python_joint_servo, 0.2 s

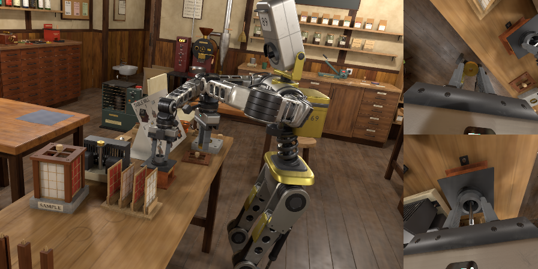R joints 86 6 -101 69 -88 69 -13, 504 39 112, 5 15 -99, -97 26 -1, 44. L joints 112 56 -104 127 -78 87 -92, 344 199 243, 0 0 -100, 34 -94 0, 32. Torso joints 448. Base. Camera 422 1307 663, -6 -94 -33, -99 2 11
right.servo_j([1.500, 0.106, -1.760, 1.199, -1.542, 1.203, -0.220])
right.gripper.move(0.044)
left.servo_j([1.955, 0.982, -1.817, 2.210, -1.360, 1.510, -1.600])
left.gripper.move(0.032)
torso.move(0.448)
base.move(0.000, 0.000, 0.000)

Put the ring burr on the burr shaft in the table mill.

right.servo_j([1.500, 0.105, -1.760, 1.197, -1.542, 1.203, -0.221])
right.gripper.move(0.065)
left.gripper.move(0.022)
